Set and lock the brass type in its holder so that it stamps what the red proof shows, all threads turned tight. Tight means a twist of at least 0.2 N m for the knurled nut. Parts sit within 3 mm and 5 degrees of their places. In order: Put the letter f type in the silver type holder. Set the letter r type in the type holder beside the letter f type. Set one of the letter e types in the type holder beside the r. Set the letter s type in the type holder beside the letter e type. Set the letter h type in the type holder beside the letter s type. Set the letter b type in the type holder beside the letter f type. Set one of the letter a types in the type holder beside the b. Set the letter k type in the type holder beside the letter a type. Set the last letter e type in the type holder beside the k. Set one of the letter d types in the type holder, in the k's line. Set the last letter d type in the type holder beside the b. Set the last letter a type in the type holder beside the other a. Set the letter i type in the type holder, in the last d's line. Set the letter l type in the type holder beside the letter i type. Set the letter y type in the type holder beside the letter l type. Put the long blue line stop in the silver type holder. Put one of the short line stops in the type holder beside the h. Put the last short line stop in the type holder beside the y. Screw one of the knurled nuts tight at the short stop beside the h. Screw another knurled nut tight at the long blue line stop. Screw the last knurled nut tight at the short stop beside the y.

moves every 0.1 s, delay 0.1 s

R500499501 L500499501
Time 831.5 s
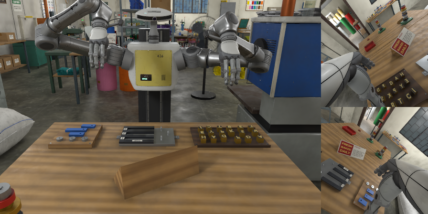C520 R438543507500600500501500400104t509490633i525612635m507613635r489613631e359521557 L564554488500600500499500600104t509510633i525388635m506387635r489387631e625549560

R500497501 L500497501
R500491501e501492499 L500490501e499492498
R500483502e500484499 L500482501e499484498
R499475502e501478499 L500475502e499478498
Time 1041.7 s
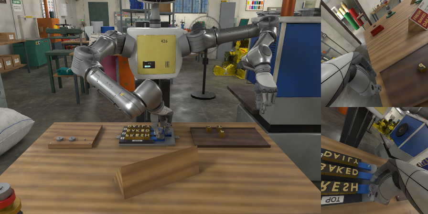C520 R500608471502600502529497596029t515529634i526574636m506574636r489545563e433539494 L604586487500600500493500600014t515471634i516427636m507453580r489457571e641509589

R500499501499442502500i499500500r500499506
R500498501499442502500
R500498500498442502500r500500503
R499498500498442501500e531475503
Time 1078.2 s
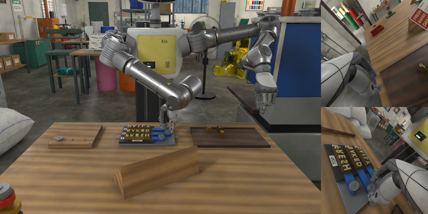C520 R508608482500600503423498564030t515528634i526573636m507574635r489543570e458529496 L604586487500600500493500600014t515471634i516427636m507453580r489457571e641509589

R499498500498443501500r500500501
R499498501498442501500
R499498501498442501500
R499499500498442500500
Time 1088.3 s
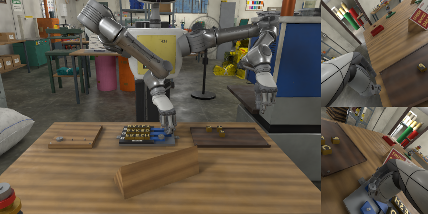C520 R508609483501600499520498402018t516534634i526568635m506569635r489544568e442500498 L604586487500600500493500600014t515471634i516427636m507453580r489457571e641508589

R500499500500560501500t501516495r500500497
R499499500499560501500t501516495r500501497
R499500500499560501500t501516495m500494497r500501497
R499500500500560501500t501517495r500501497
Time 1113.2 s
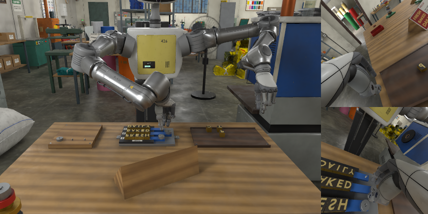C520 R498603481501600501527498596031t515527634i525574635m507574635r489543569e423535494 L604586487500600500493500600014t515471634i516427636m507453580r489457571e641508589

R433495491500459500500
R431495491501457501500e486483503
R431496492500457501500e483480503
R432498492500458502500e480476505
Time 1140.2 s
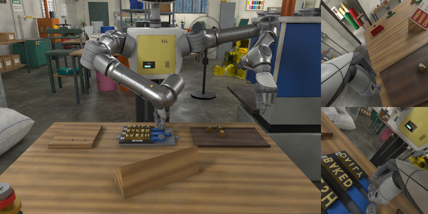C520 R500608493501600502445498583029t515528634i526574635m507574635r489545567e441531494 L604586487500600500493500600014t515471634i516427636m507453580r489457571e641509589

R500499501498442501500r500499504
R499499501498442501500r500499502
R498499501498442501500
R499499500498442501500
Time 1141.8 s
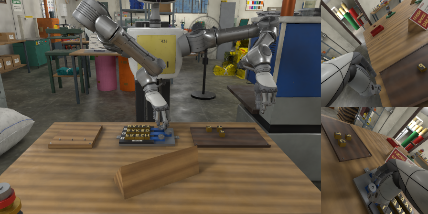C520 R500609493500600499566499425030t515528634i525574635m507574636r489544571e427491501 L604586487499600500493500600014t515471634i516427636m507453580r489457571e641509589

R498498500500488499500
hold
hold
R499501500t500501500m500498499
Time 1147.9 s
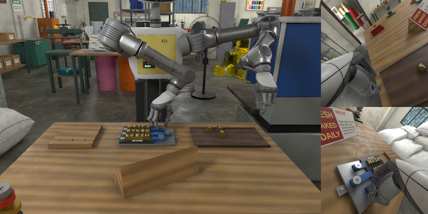C520 R500608493499600499432499426029t515528634i526574635m507574635r489543571e451509497 L604586487499600500493500600014t515471634i516427636m507453580r489457571e641509589

R498498501500441500500
R498498501500441500500
R498499501500442499500e460478504
R498499501500442499500
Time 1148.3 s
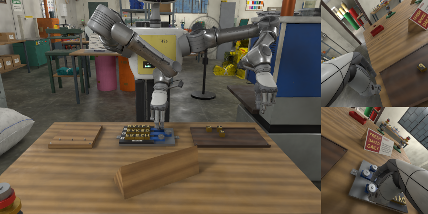C520 R500608493500600498513499401030t515528634i526574635m507574635r489543571e438499498 L604586487499600500493500600014t515471634i516427636m507453580r489457571e641509589

R498498501500445499500
R497498501500465499500
hold
hold
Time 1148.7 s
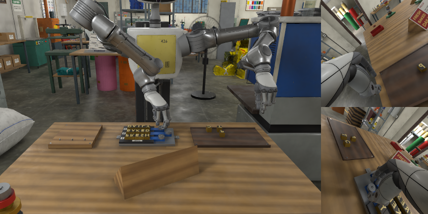C520 R500608494501600498561498421030t515528634i526574635m507574635r489543571e427494500 L603586487500600500493500600014t515471634i516427636m507453580r489457571e641509589

hold
R499500501500500500500
hold
R498500501t500502500i500498500m500497500
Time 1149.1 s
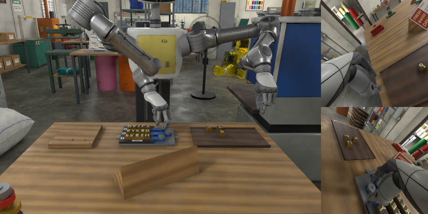C520 R500608494501600498562498421030t515528634i526574635m507574635r489543571e426494500 L604586487500600500493500600014t515471634i516427636m507453580r489457571e641509589

R499502500t501504500i500496500m500496500
R499503501m500496500
R499501501t500503500i500496500m500496500
Rt500503500i500501500m500495500
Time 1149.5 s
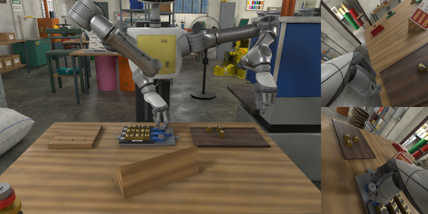C520 R500609493501600498561498421022t516532634i526570635m507570635r489543571e426495500 L604586487499600500493500600014t515471634i516427636m507453580r489457571e641509589

Rm500501500
R499500501500506500500i499498499m500498499
R499500501500517500500t500508498i499494499m499495498r500500498e512506497
R500499501500531500500t500508498r500500497
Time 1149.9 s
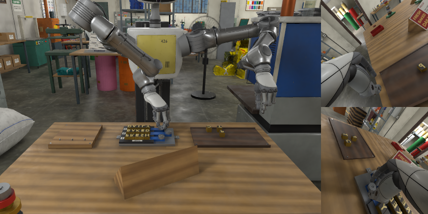C520 R500609493501600499552498415020t516533634i526570635m507569635r489544571e428496499 L604586487500600500493500600014t515471634i516427636m507453580r489457571e641509589

R500499501500544500500t500510497i499495499m500495498r500500497e532517494
R500500501500553500500t501512496i499494499m500495498r500500497
R501500500500556500500t501514496m500494498r500500497
R500499500499556500500t501515495i499493498r500500497
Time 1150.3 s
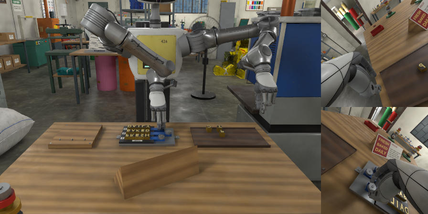C520 R500609494500600499473499404018t516534634i526569635m506567635r489544566e442504497 L604586487500600500493500600014t515471634i516427636m507453580r489457571e641509589

R500499500499555501500t501516495m500494498r500501497e531522498
R500500499500556501500t501517495r500501497
R500500499500556500500t501518495i498492498m500493498r500501497
R499499499500556500500t501518494m500493497
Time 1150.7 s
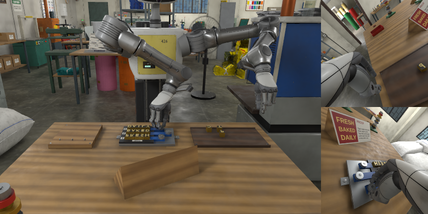C520 R500609494499600499417499444018t516534634i526568635m507567635r489545562e452514496 L604586487500600500493500600014t515471634i516427636m507453580r489457571e641509589

R498500499500556500500t501518494m500492497r500501498e508522499
R498500499500556500500t501518494e507514500
R498499499500556500500t501518494r500502499
R498499499500556500500t501518494
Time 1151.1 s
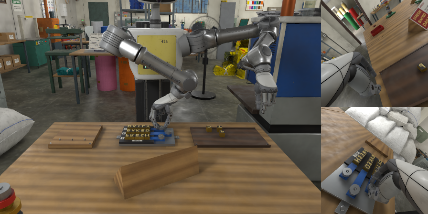C520 R500609493498600500402498522018t516534634i525568635m507567635r489546560e453521496 L604586487499600500493500600014t515471634i516427636m507453580r489457571e641509589

R497500499500556500500t501518494
R497500499500556500500t501518494
R497500499500556499500t501518494
R496500500500556499500t500518494
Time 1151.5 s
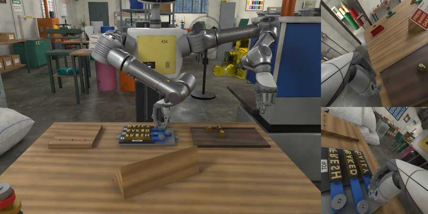C520 R500609493499600501458498591018t516534634i525568635m507567635r489547560e442530494 L604586487499600500493500600014t515471634i516427636m507453580r489457571e641509589

R496499500500556499500t500518494
R496499500500556499500t500518494i499493498
R496500501500556499500t500518494
R496499501501544499500t500518494
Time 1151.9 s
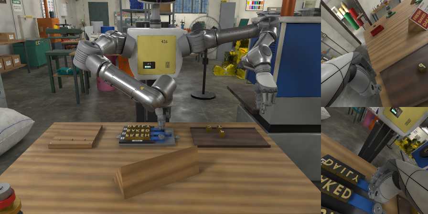C520 R500609493500600501536499593018t516534634i525568635m507567635r489547560e421534494 L604586487499600500493500600014t515471634i516427636m507453580r489457571e641509589

R497499501501523499500t500518494
Rt500518495
Rt500517495
Rt500517495
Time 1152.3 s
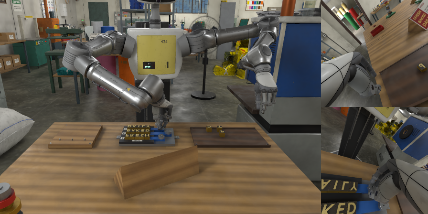C520 R500609493500600502546498589017t516534634i525567635m507568635r489547560e415534495 L604586487499600500493500600014t515471634i516427636m507453580r489457571e641509589

Rt500509498i500496499m500496499
Rt500500499i499500500m500499500
R498499501500488500500t500499500i500501500m500501500
R498498500500467500500
R500497500499452500500i500501500m500501500
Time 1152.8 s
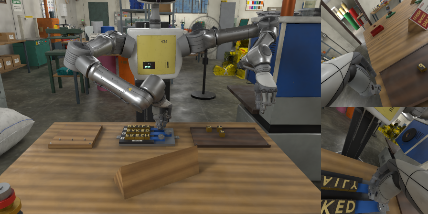C520 R499609493500600502517498599021t515532634i525568635m507570636r489547560e421534494 L604586487500600500493500600014t515471634i516427636m507453580r489457571e641509589

R501497500499447500500t500499500i500502500
R501498501500446500500t499496499i500504500m500504499
R500499501500446501500t499497500
R500499501499446501500t500498500i500503500r500498505
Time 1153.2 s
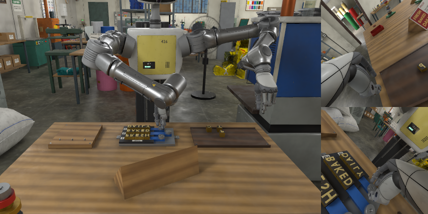C520 R500608493500600502450498587027t515529633i525572635m507573635r489547560e440531494 L604586487500600500493500600014t515471634i516427636m507453580r489457571e641509589

R500499501499447501500
R500499501499458501500t500499500r500499506
R499499500499479501500r500499506
R498499500499494500500
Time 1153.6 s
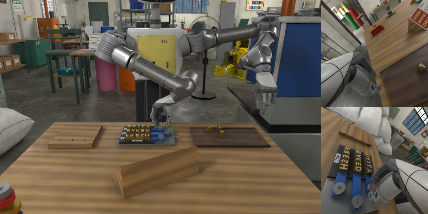C520 R500608493498600501411498546029t515528634i525574635m507574635r489545568e450526495 L604586487499600500493500600014t515471634i516427636m507453580r489457571e641509589

Rr500499503
R499499501500500500500r500499502
R500501501t500502500i500497500m500497500
R500504501t500503500i500495500m500496500
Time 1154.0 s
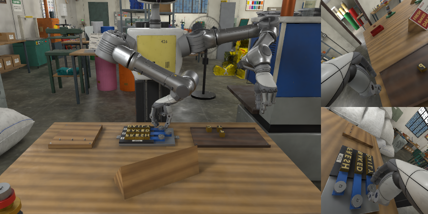C520 R500609493498600501411498546027t515529634i525572635m507572635r489543571e450526495 L604586487500600500493500600014t515471634i516427636m507453580r489457571e641509589

R499504501m500496500
Rt500503500i500495500m500496500
R499500501i500495500m500496500
Rt500503501i500500499m500501500
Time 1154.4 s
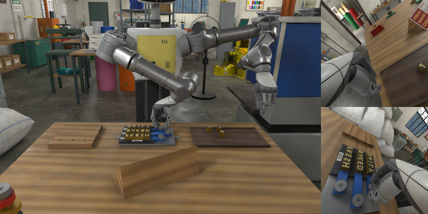C520 R500610493498600501411498546020t515531634i526568636m507568635r489543571e450527495 L604586487500600500493500600014t515471634i516427636m507453580r489457571e641509589

R499500501500502500500t500506499i499496499m500497499
R499500500500505500500t502521492i498488496m499489495r500500497
R499499500500510500500t504535484i497481493m499482492
R499499501500514499500t504537482i497479492m499481491r500500497
R498499501500516499500t504537482i497479491r500500497
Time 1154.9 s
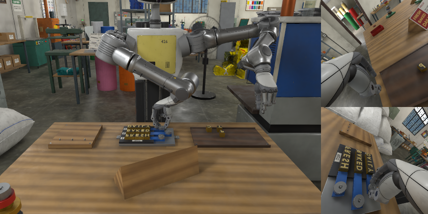C520 R500610493498600501416498555016t516535633i526567635m506567634r489543569e449529495 L604586487499600500493500600014t515471634i516427636m507453580r489457571e641509589

R498499501500517500500t504537483m499481491r500500497
R498499501500517500500t504537482i496480492r500500497
R499499500500517500500t504537482r500501497
R499499501500517500500t504537482m501483492r500501497
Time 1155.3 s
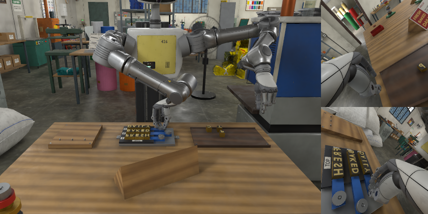C520 R500610493498600501435498576015t516535633i527566635m504566634r489544564e445531494 L604586487500600500493500600014t515471634i516427636m507453580r489457571e641509589

R498499501500517499500t504537483i495480492r500501497
R498499501500517499500t504537483
R498499501500517500500t504537482r500501498
R498499501500517500500t504537482
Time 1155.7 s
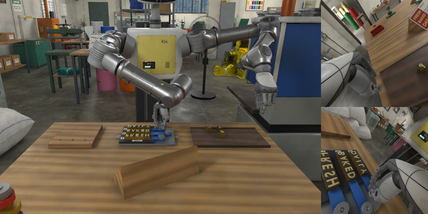C520 R500610493499600502453498588015t516534633i527566635m506566635r489545562e440533494 L604586487499600500493500600014t515471634i516427636m507453580r489457571e641509589

R498499501500517500500t504537482r499502499
R498499501500517500500t504537482
R498499501500517500500t504537482
R498499501499517499500t504537482
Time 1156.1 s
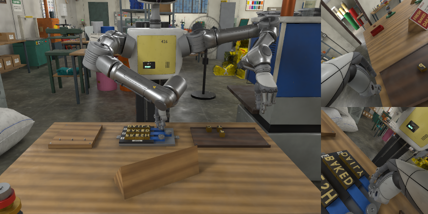C520 R500610493499600502477498597016t516534633i527566635m506566635r489547560e434535494 L604586487499600500493500600014t515471634i516427636m507453580r489457571e641509589

R498499501499517499500t504537482
R498499501500517500500t504537482e487500501
R498499501500516500500t504537482
R498499501500516499500t504537482
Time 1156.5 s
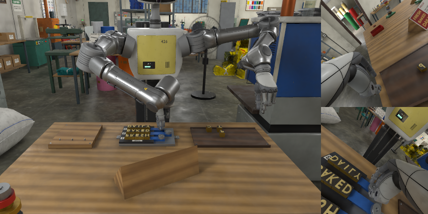C520 R500610493499600502501498600016t516535633i527566635m506566635r488547560e428535494 L604586487500600500493500600014t515471634i516427636m507453580r489457571e641509589

R498499501500517499500t504537482
R498499501500517500500t503537482
R498499501500517500500t503537482i495479491
R498499501500517500500t503537482
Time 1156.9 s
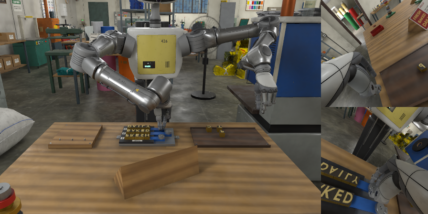C520 R500610493500600502526498597016t516535633i526566635m506566635r488547560e421536495 L604586487499600500493500600014t515471634i516427636m507453580r489457571e641509589

R498499501500517499500t503537482
R499499501499513499500t503537482
R499499501499507500500t503537482
R499499501500502500500t503537482
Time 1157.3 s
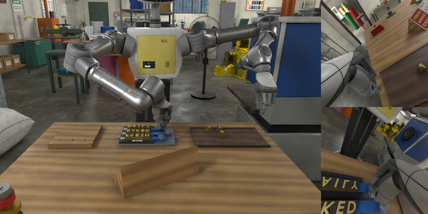C520 R500610493501600501545498589016t516534633i524566635m506566635r488547560e415536496 L604586487500600500493500600014t515471634i516427636m507453580r489457571e641509589

Rt503537482
Rt503537482i498479492
Rt501520493i499489496m500491496
Rt500499500i499500500m500499500
R499497501500492500500i499501500m500501500
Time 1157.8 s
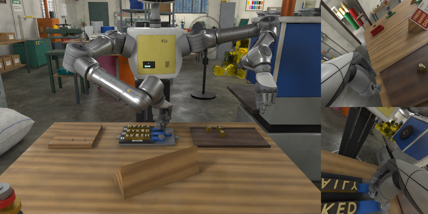C520 R500610493501600502545498589018t516533634i525567635m506567635r488547560e415536496 L604586487500600500493500600014t515471634i516427636m507453580r489457571e641509589

R499495500499475500500
R500495500499463500500t500500499i499500500
R500496501500460500500i499500500m500500499
R499498501500459501500t499495500i500504500m500504500
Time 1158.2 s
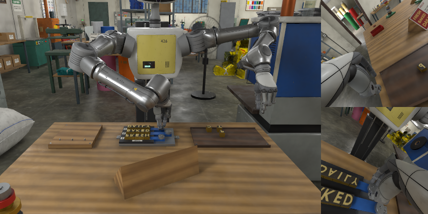C520 R500608493501600502509498600021t516532633i524569636m506568635r488547560e427535494 L604586487500600500493500600014t515471634i516427636m507453580r489457571e641509589

R499499500500458501500i501506499m500505500r500498505
R500499500500468501500i501504500m501504501r500499505
R500499501499484501500t500499501i501501500m501502500r500499506
Rr501499505
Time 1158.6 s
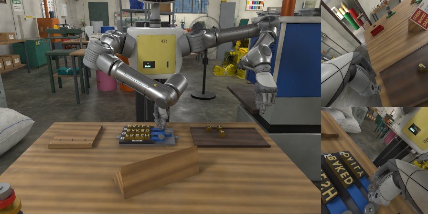C520 R500608493499600502460498591030t515528633i525574635m506573635r489545565e439532494 L604586487500600500493500600014t515471634i516427636m507453580r489457571e641509589

Rr501499505
Rr500499504
R499501501t501503500i500496500m500497500r500499502
R499504501t501505500i500495500m500496500
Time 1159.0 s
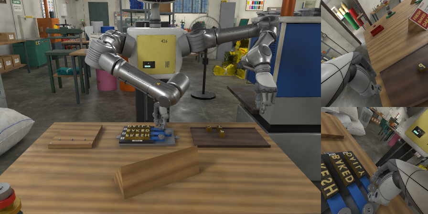C520 R500608493499600501458498591030t515528634i525574635m507574635r489544571e439532494 L604586487500600500493500600014t515471634i516427636m507453580r489457571e641509589

R499505501t501505500i500495500m500496500
Rt501504500i500495500m500496500
Rt500499500i500499500m500496500
Rt501507498i500496499m500497499
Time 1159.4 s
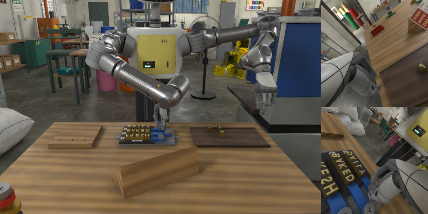C520 R500610493499600501458498591021t515531634i525568636m507569636r489543571e439533494 L604586487500600500493500600014t515471634i516427636m507453580r489457571e641509589

R499500501500503499500t502523492i499489496m500491496r500500498
R499499501500507499500t504537484i497482493m499484492r500500497
R499499501500511500500t505540481i497480492m499482491r500500497
R498499501500515500500t505539481m499481491r500500497
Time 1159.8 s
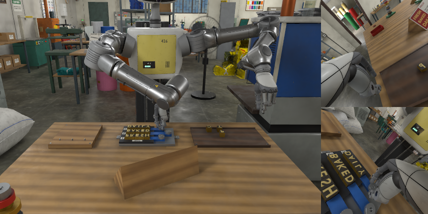C520 R500610493499600501467498594017t516534634i526566635m506568635r489543568e437534494 L604586487499600500493500600014t515471634i516427636m507453580r489457571e641509589

R498499502500517500500t505539481r500500497
R498499502500518500500t505538482r500500497
R498499501500518500500t505538482r500501497
R499499501500518499500t505538481r500501497
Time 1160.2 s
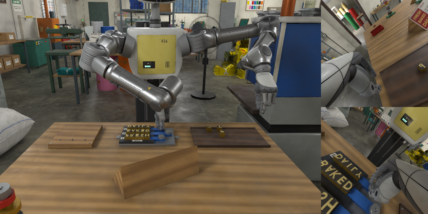C520 R500610493499600502491498600015t516535634i528564635m507568635r489544564e431535494 L604586487500600500493500600014t515471634i516427636m507453580r489457571e641509589

R499499502500518499500t505538482r500501497
R499499502500518500500t505538482
R499499501500518500500t505538481r500501498
R499499501500518499500t505539481
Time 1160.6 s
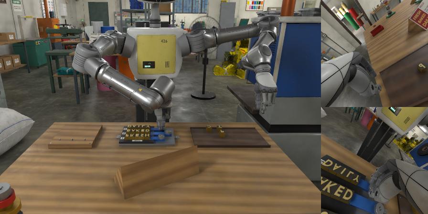C520 R500610493500600502517499599015t516535634i528564635m507568635r489545561e424536494 L604586487499600500493500600014t515471634i516427636m507453580r489457571e641509589

R499499501500515499500t505538481r500502499
Rt505538481
Rt505538481
Rt505538482
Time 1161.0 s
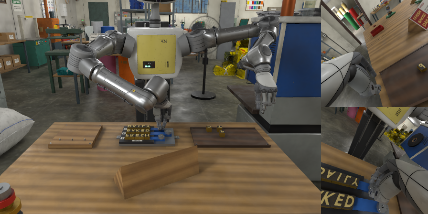C520 R500610493500600502529498596015t516535634i528564635m507568635r489547560e420537495 L604586487499600500493500600014t515471634i516427636m507453580r489457571e641509589

Rt505538482
R499499501500503500500t505538482
R499499501500506500500t505539482e497498500
R499499502500510500500t506538482
R499499502500514500500t506538482
